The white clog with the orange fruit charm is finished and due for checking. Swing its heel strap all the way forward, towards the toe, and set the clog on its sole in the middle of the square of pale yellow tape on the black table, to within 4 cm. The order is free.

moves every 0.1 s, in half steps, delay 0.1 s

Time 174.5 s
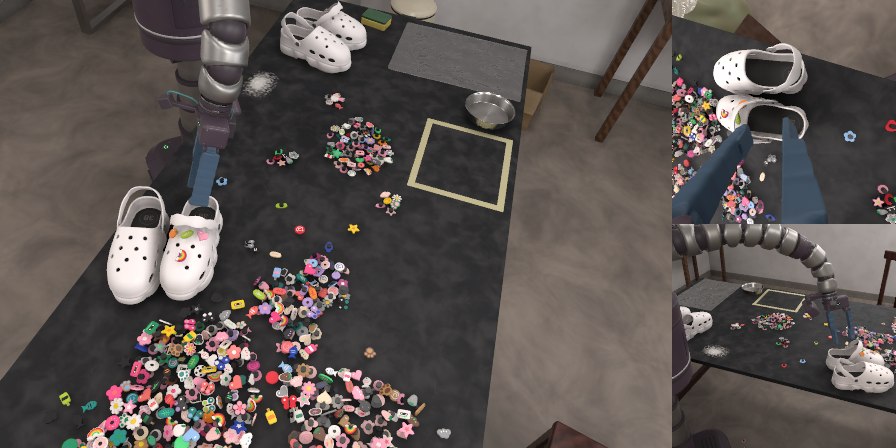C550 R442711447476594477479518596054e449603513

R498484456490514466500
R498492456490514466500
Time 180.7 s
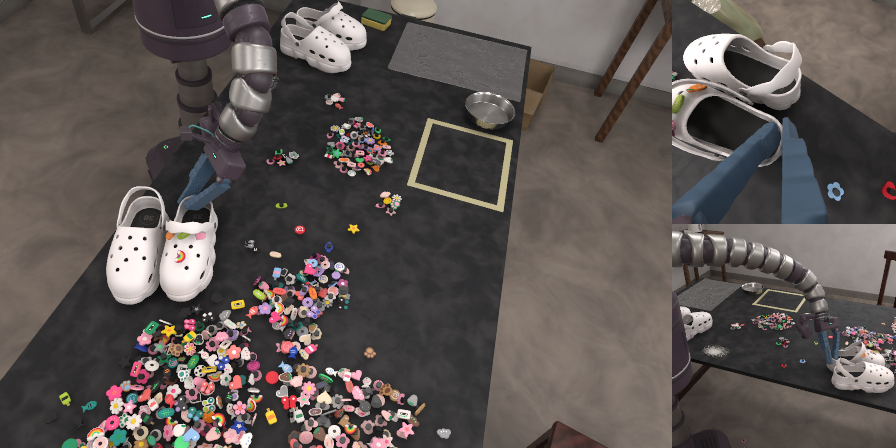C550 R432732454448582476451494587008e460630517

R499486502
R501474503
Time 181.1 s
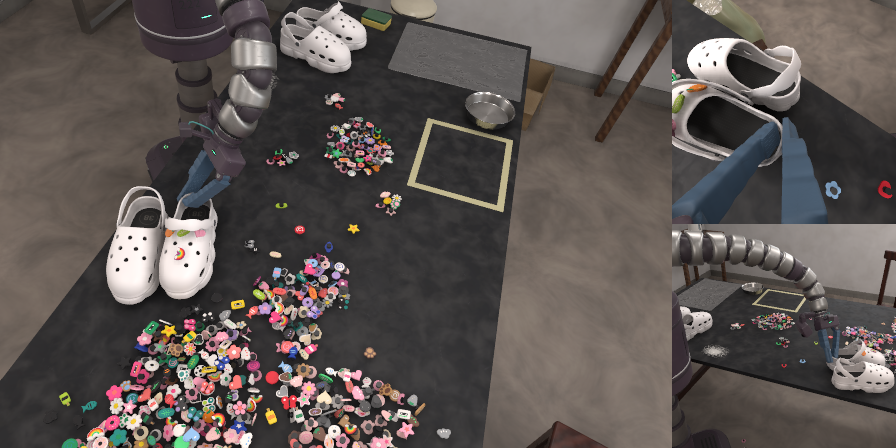C550 R432729454448582476451494587008e460628517

R516452509
R512460507
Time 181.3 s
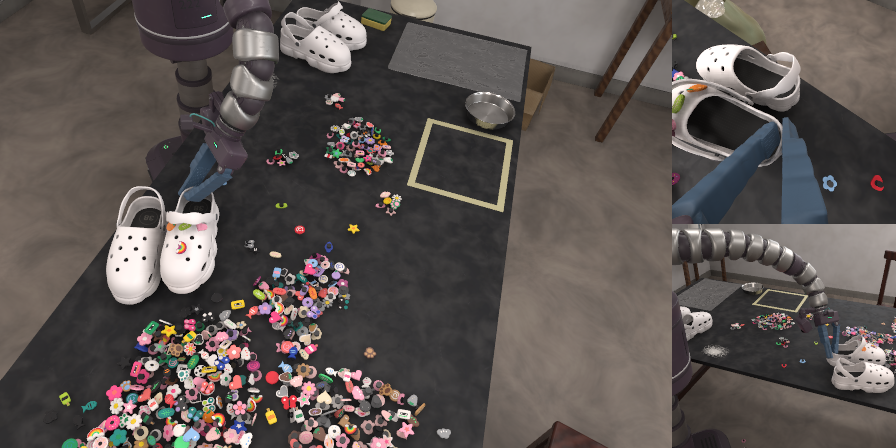C550 R434724454448582476451495587008e461623517

R509470504
R504484501
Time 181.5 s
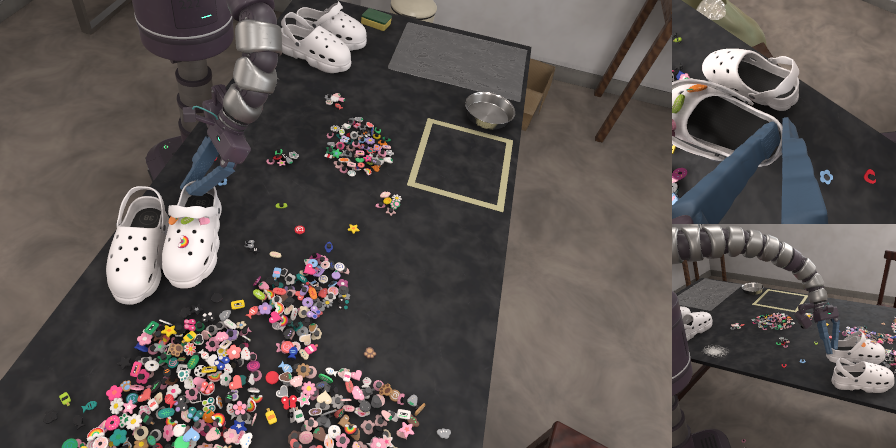C550 R435721455448582476451494587008e462619518

hold
hold
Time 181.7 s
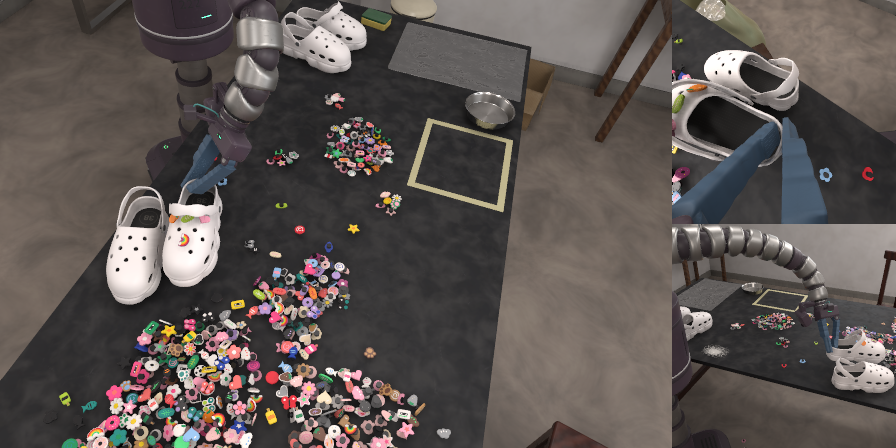C550 R435720455448582476451494587008e462618518

hold
R512494507498496499500
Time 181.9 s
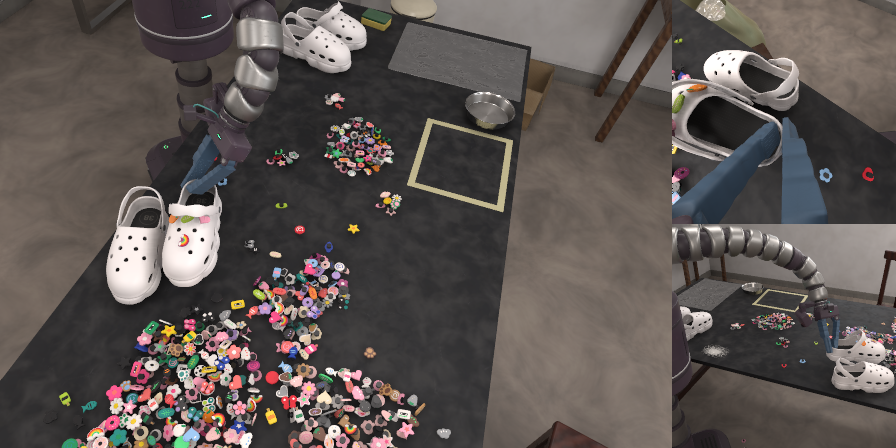C550 R435720455448582476451494587008e462618518

R528492511498490499500
R551488518498484499500
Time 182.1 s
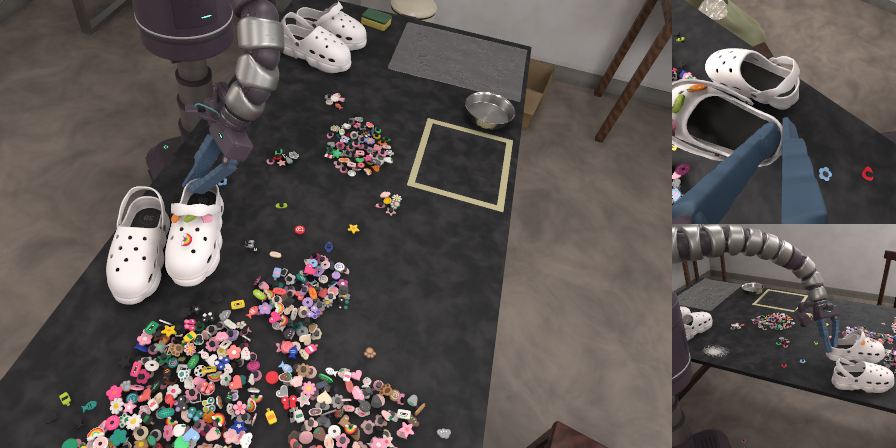C550 R437720456448582475449495586008e463617518

R569484526498478499500
R588482533500472500500
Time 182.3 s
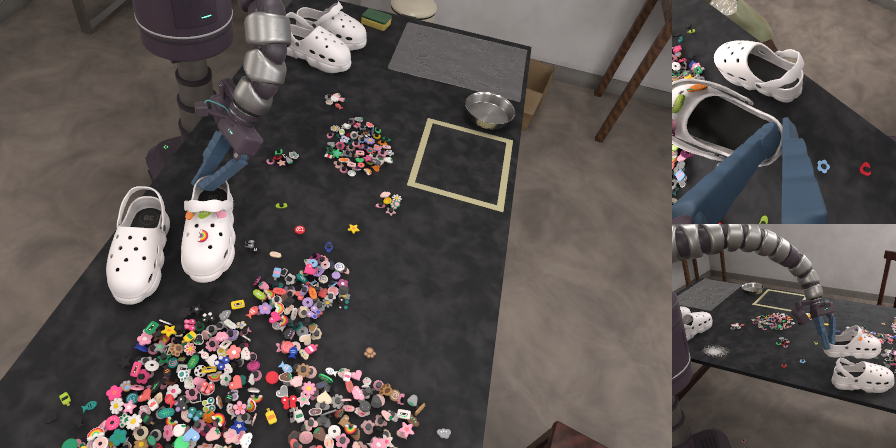C550 R443719458450582470443495582008e465615521

R601480534500470500500
R605484538500470500500
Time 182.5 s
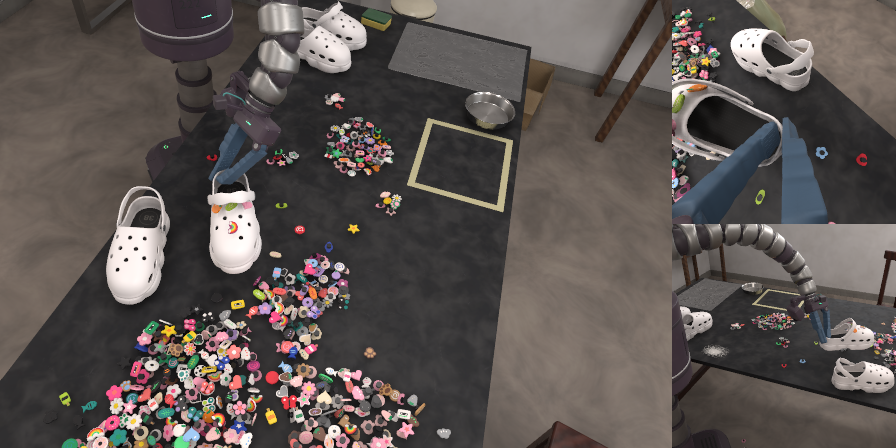C550 R453717461454581465434495575008e470611525

R608482537500468500500
R608482537500466500500
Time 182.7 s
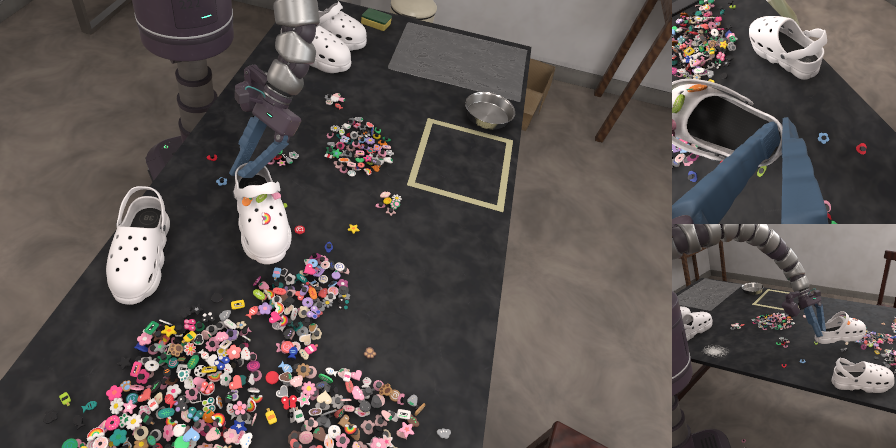C550 R465716465458581459425495566008e476609531

R607486539501466498500
R607488539501466498500
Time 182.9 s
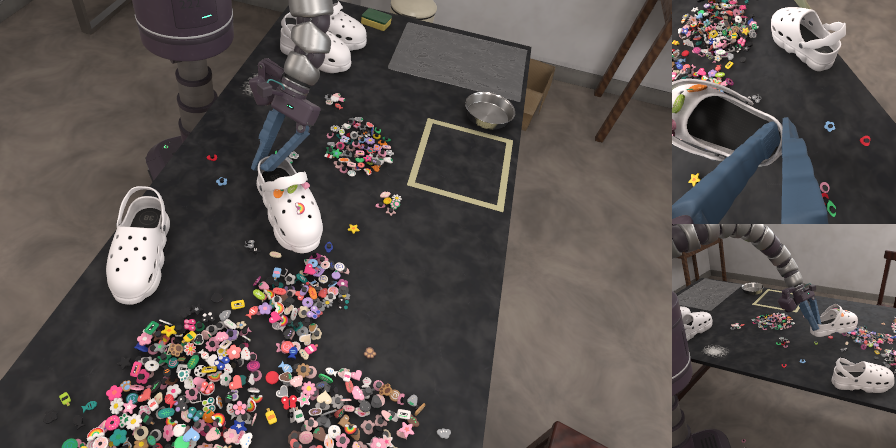C550 R476715469464581454417494556008e482607536

R608488537499466497500
R610492537499466497500
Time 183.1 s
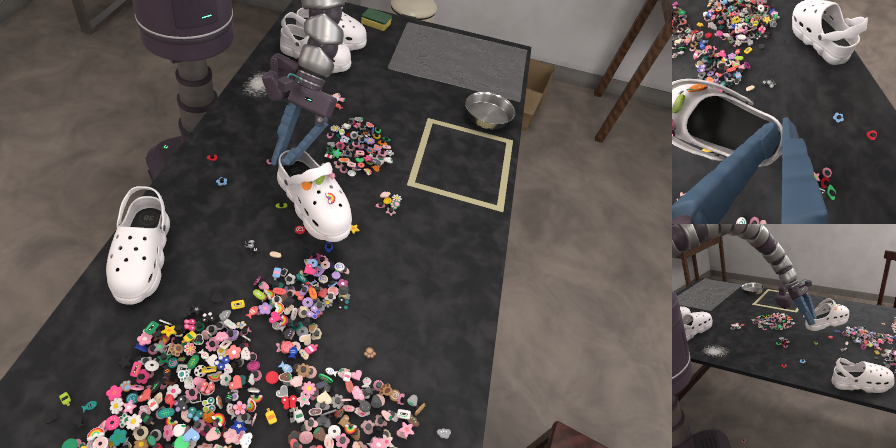C550 R488714473470581450411494544008e486605542

R607492539499466497500
R607494539499466497500
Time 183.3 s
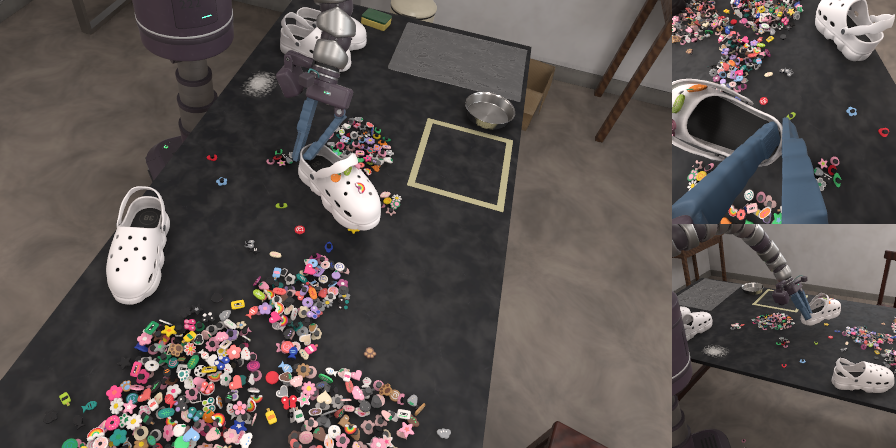C550 R500713477476581447406494533008e491605547

R605496538499466497500
R607498539499464497500
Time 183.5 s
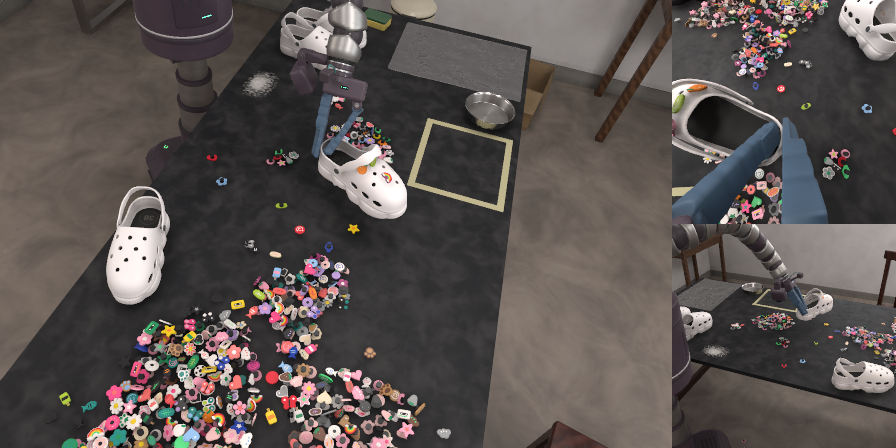C550 R511713481483581444402494520008e495605552

R607500540499464497500
R607504540499464497500
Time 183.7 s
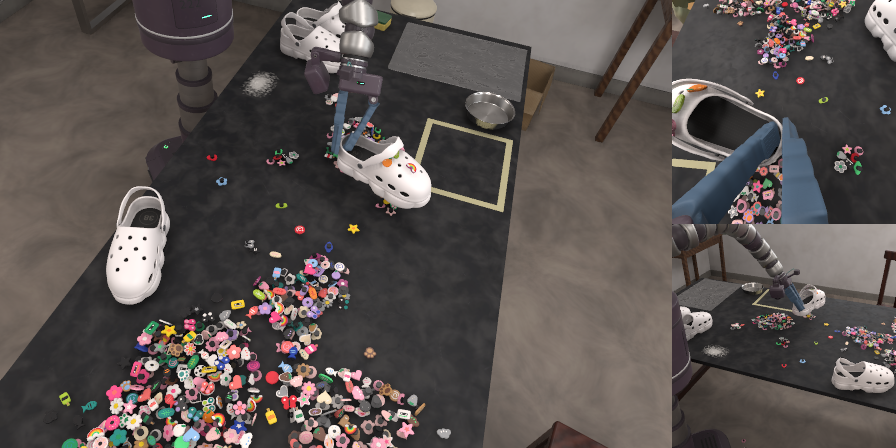C550 R523713485491581442400494507008e498606556

R605506540499466497500
R607506539500464496500
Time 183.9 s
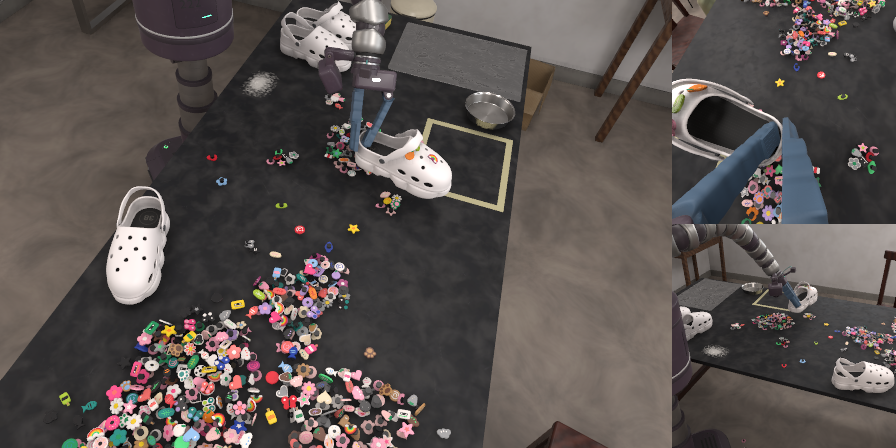C550 R535715489497581442400493495008e501608559

R607504539498464495500
R607508540498464495500
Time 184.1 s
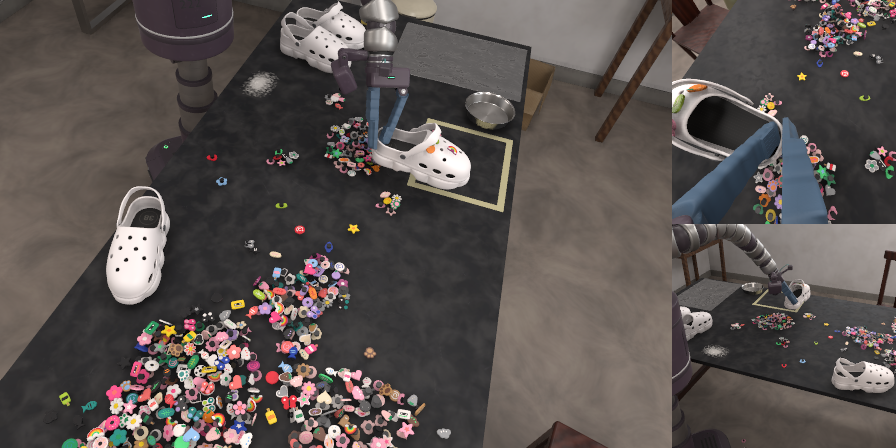C550 R547716493505582442402493482008e504611562

R607508539498464495500
R605510538500462496500
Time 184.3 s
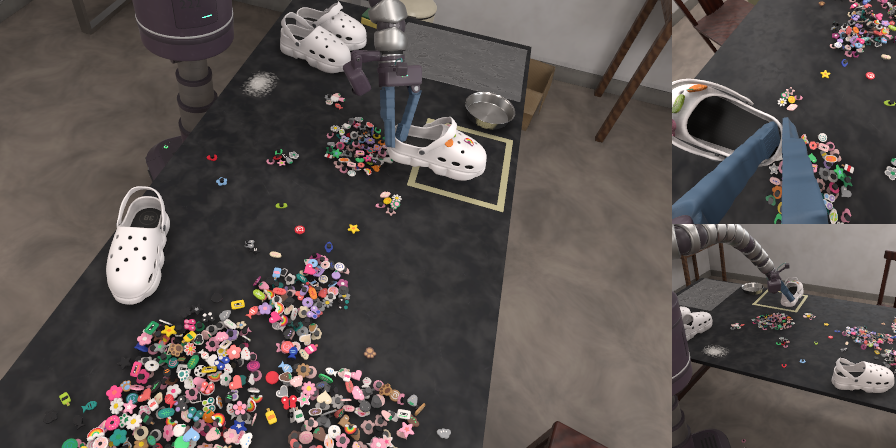C550 R558717498512582443405493470008e507615564

R600512536498466495500
R587520530496470494500
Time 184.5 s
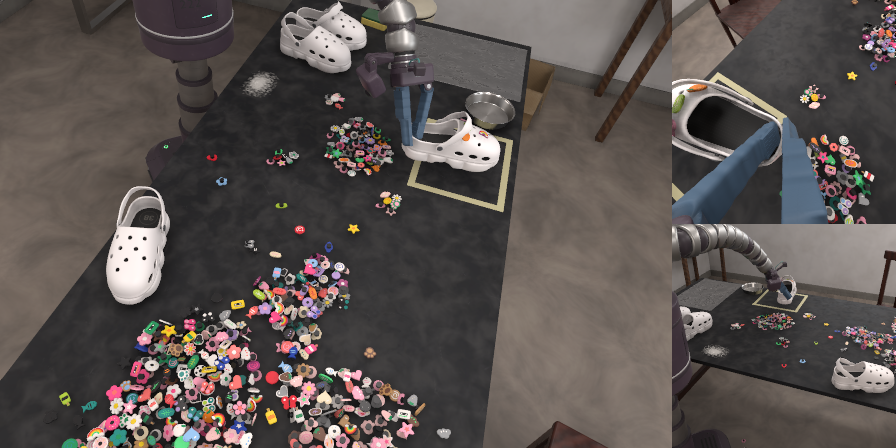C550 R569720502518582446410492457008e509620565

R569532526498476495500
R544538513498484495500e514556512
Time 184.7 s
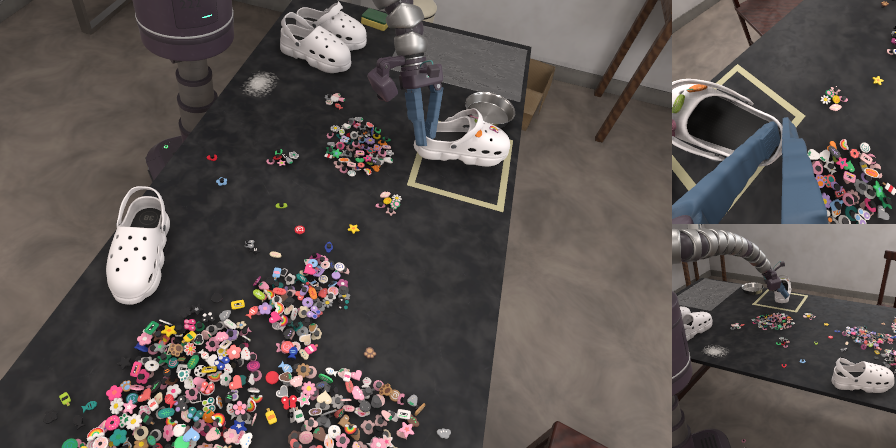C550 R579722505524582448414493449008e511627567

R520542504498492495500e514542512
R504534501497496497500e507534509
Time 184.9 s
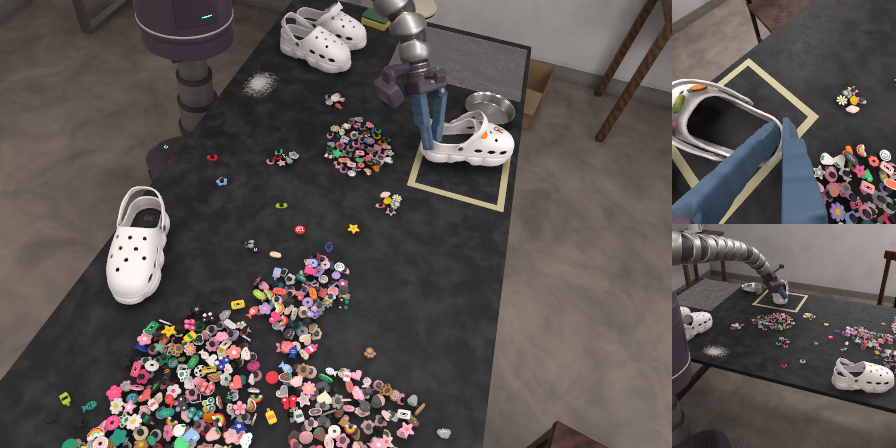C550 R583728507527582449417493444008e513634568

R496526499e504530506
R494516500e503522503
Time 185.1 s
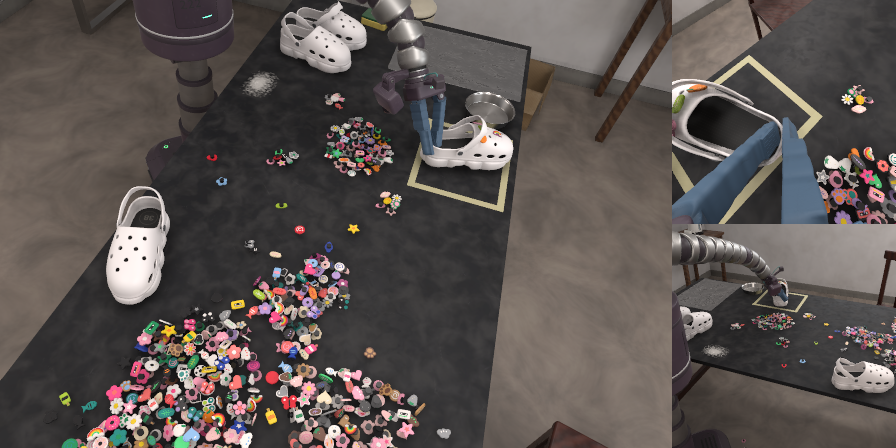C550 R583731506528581449418493444008e514638569

R494508500e503512503
Re503508503
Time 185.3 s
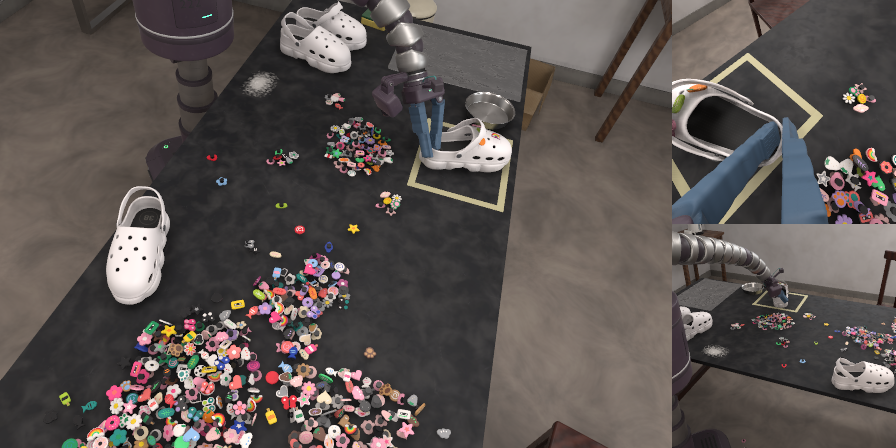C550 R583733506529581449418494444008e514639570

hold
hold
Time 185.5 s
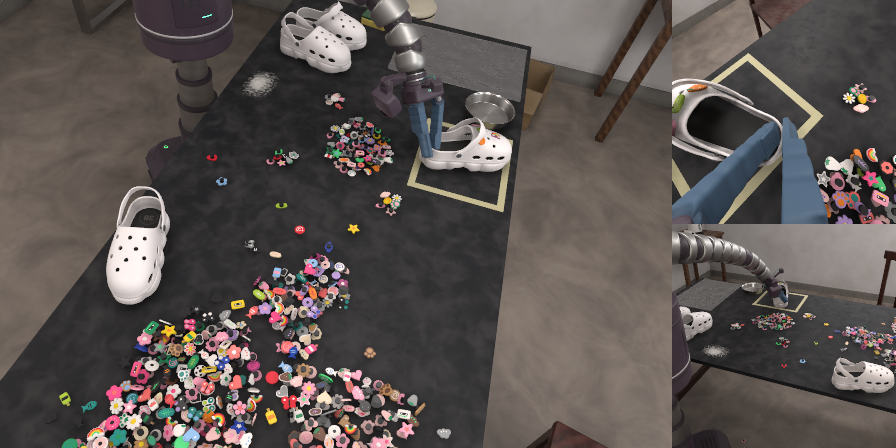C550 R583733506529581449418494444008e515639570

hold
R497494501498500499500
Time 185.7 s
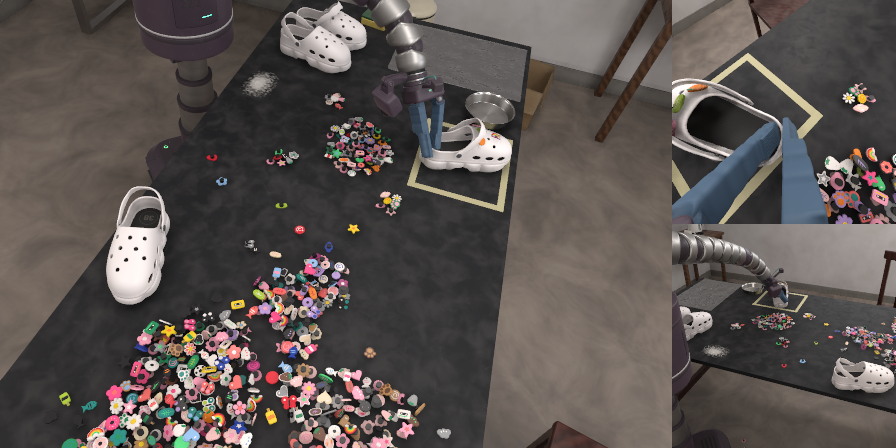C550 R583733506529581449418493444008e515639570

hold
hold
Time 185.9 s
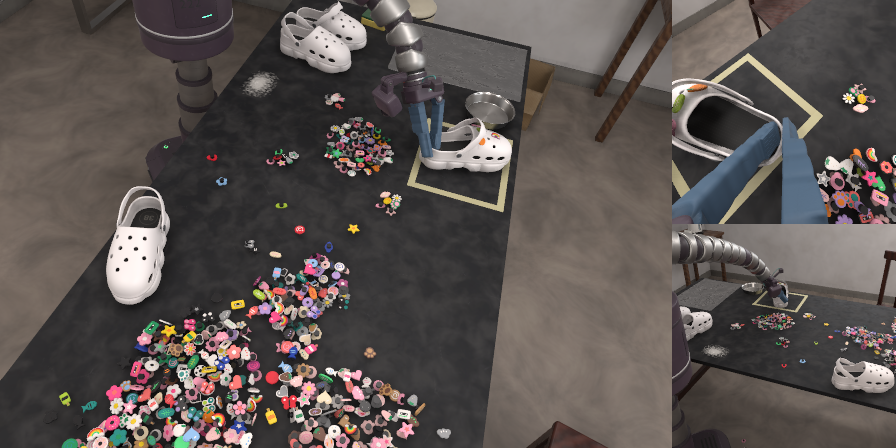C550 R583733506529580448418493444008e515639571

hold
hold
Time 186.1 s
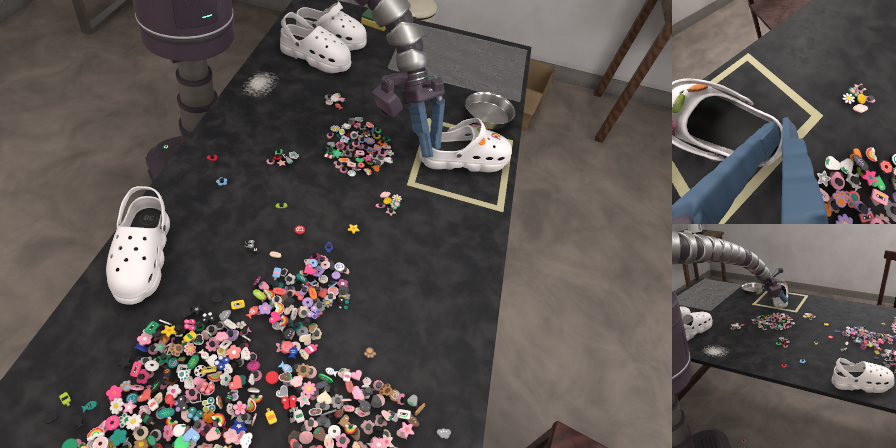C550 R583733506528581448418493444008e515639571

R497496501503500499516
hold
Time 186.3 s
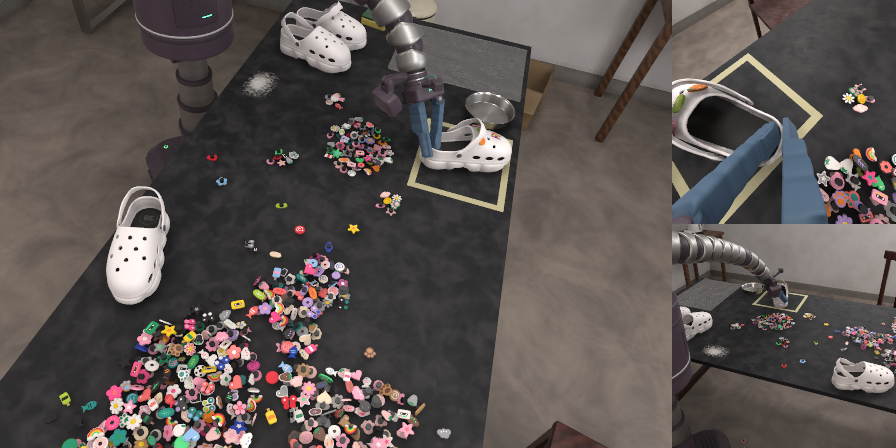C550 R583733506528581448418493444008e515639571

hold
hold
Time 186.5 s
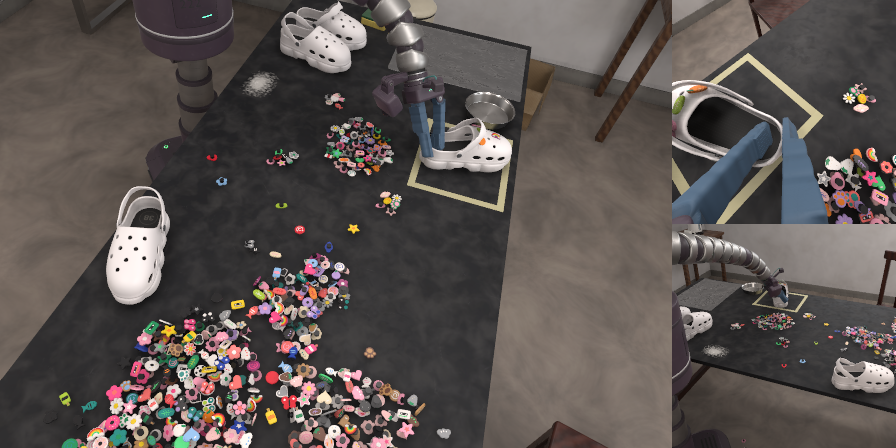C550 R583732506529581449418494444024e515639570

R496496500
R493494501
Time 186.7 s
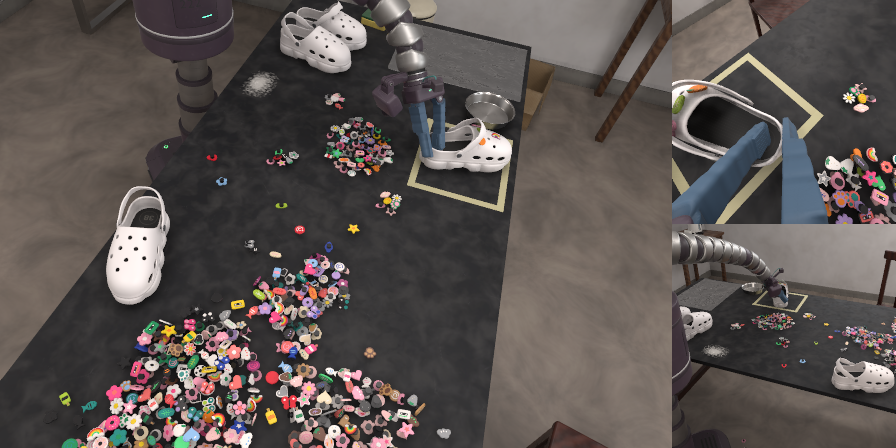C550 R583733506529581449418494444024e515639570

R492490503
R490472509
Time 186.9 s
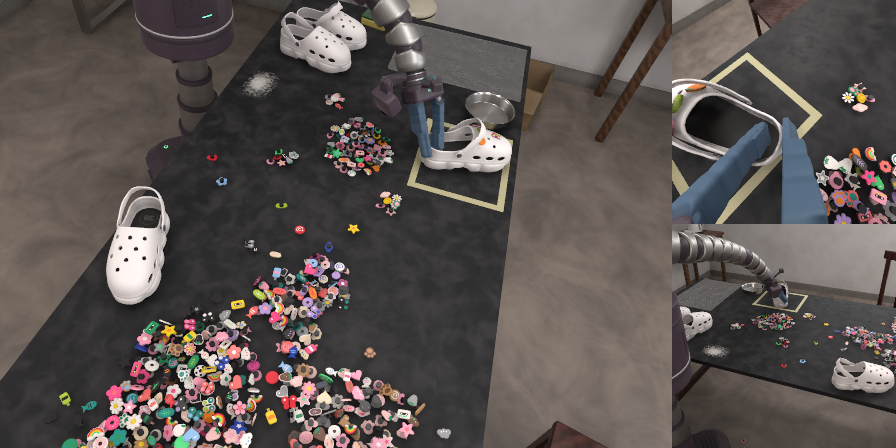C550 R582733506529581449418493444024e515638570

R486454514500500500530
R478440522502500501500
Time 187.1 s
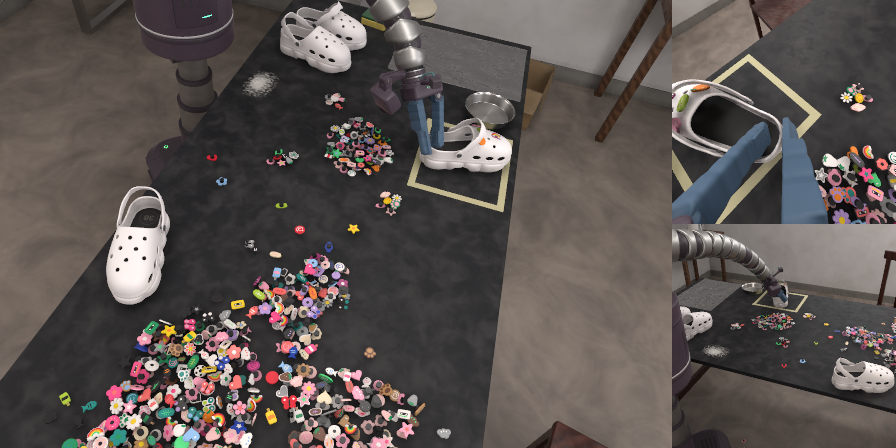C550 R582730507529580449418494443024e515634570

R473434530502502501540
R461434538503502503540
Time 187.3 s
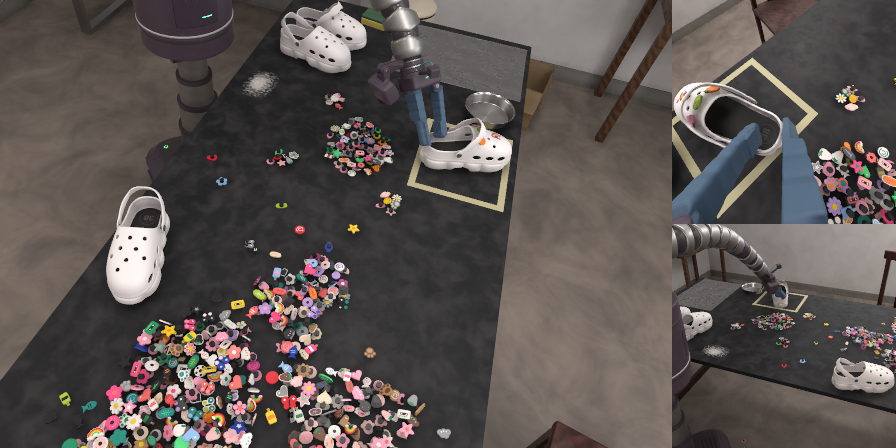C550 R580724510530580449418495443049e515625572

R454436544503502503540
R446442543502502505523
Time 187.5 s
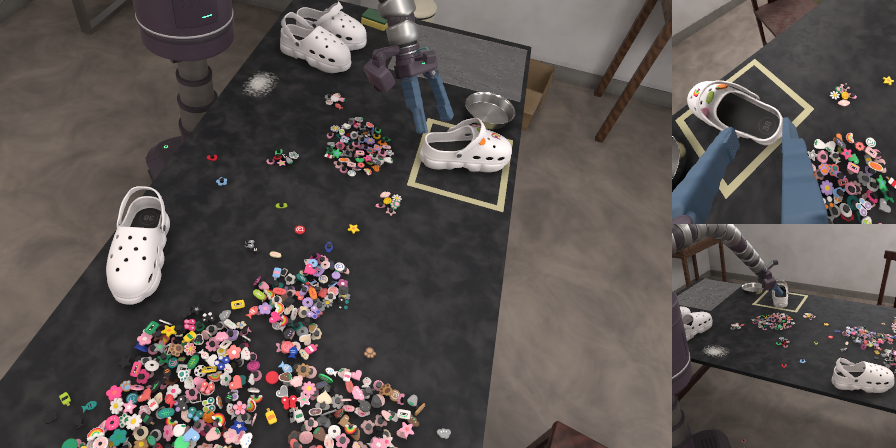C550 R576717515531580449418495443084e515614574

R445450540
R456462530
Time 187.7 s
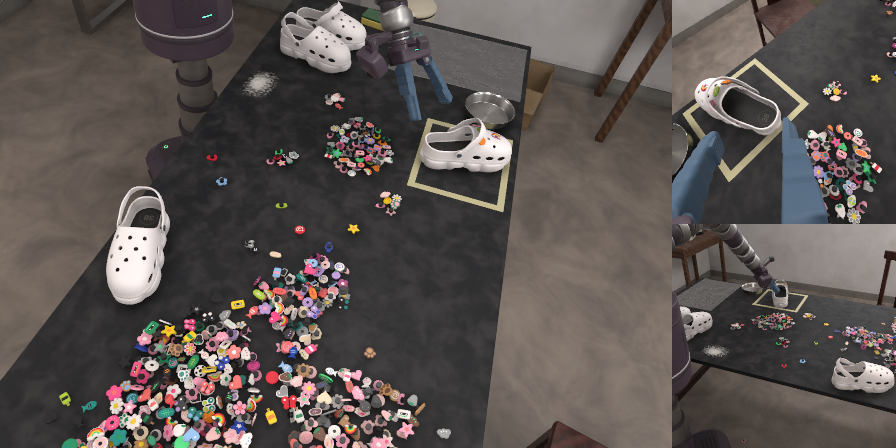C550 R571711519531580449418494443101e513605578

R473472519
R485488511
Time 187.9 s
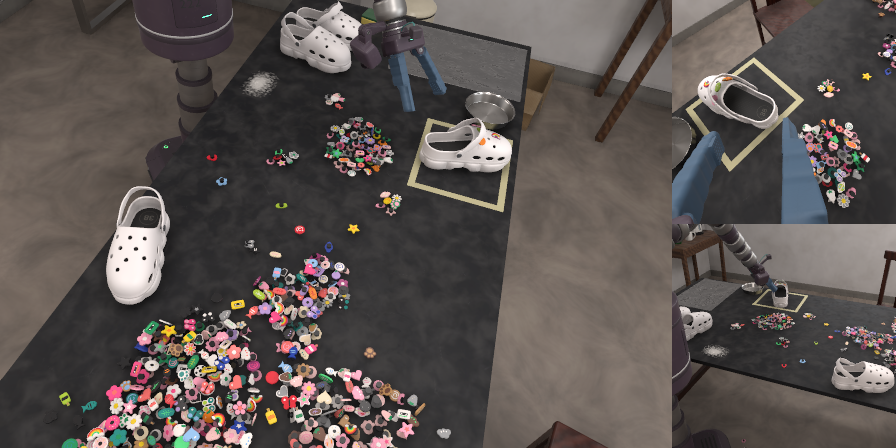C550 R567708522530580449418494443101e511599581

hold
hold
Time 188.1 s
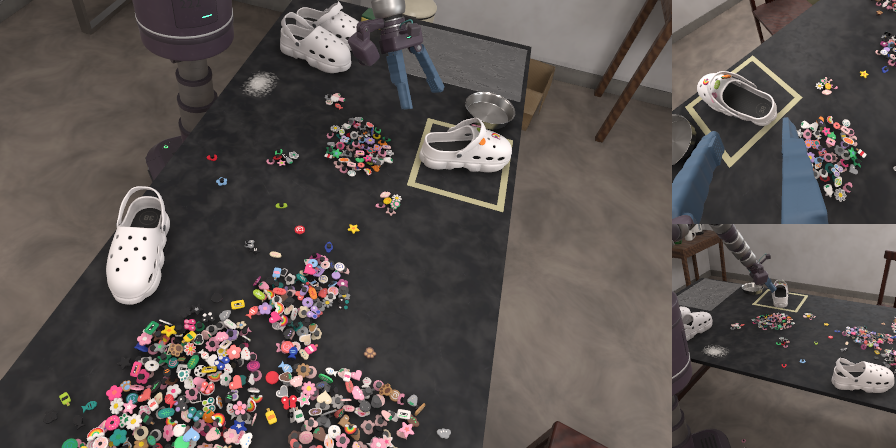C550 R566707523530581449418494443101e510597582

R496496500500502500500
hold
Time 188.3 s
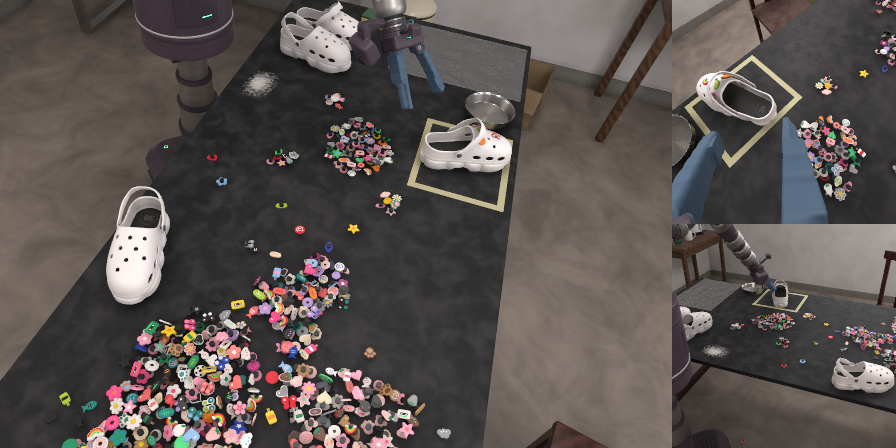C550 R566707523529581449418494443101e511597582

hold
R498494499
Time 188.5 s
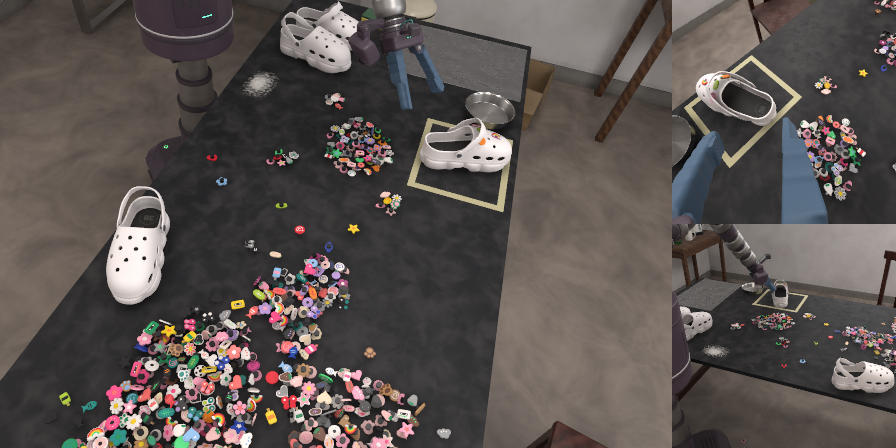C550 R566707523529581449417494444101e511597582

hold
hold
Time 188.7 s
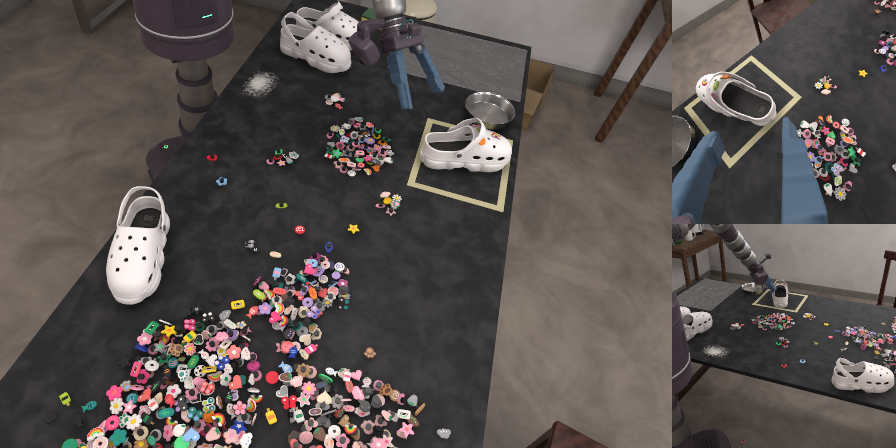C550 R566707523529581449417494444101e511597582

hold
hold
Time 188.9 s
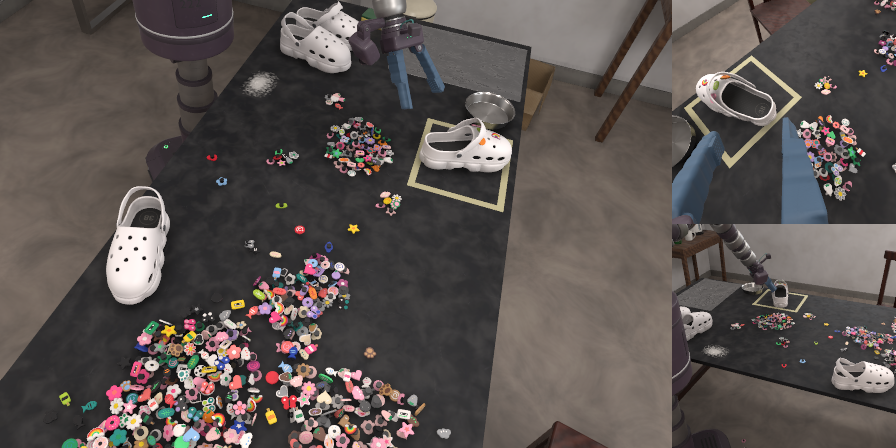C550 R566707523529581449417494444101e511597582

hold
hold
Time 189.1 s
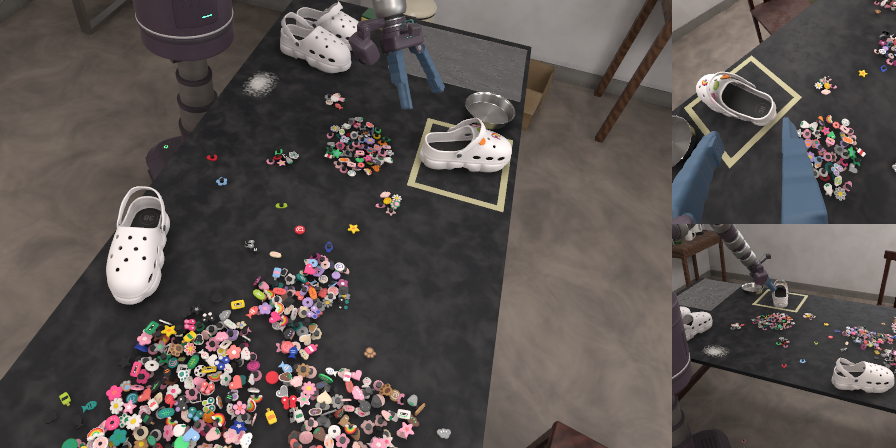C550 R566707523529581449417494444101e511597582

hold
hold
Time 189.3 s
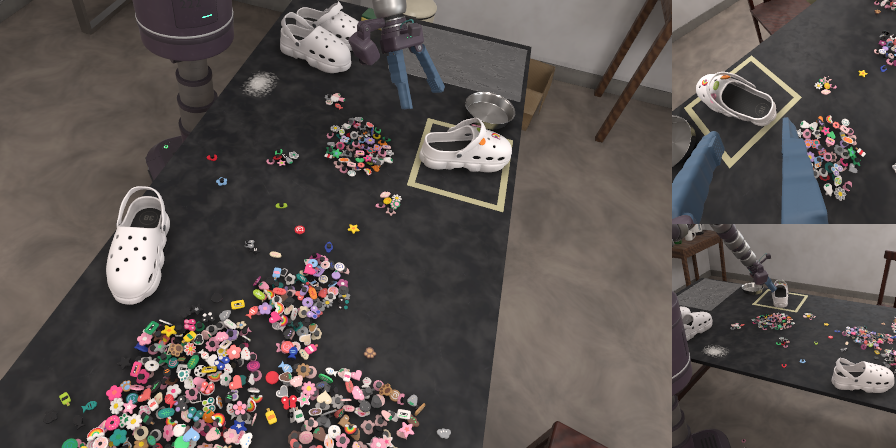C550 R566707523529581449417494444101e511597582

hold
hold
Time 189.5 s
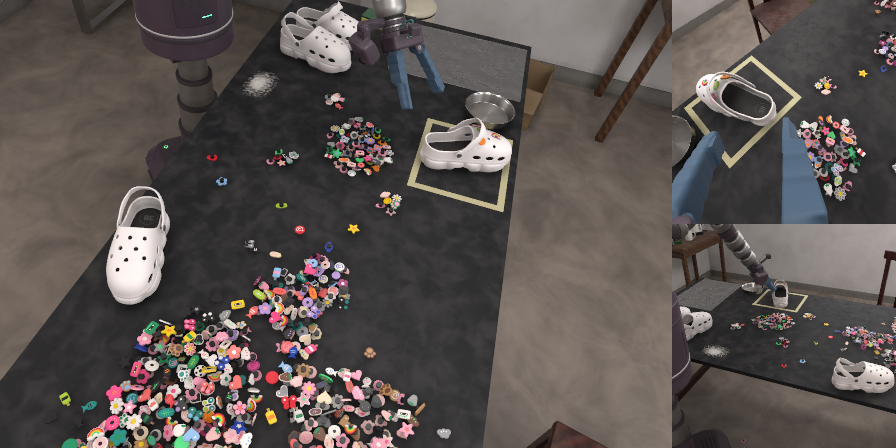C550 R566707523529581449417494444101e511597582

done
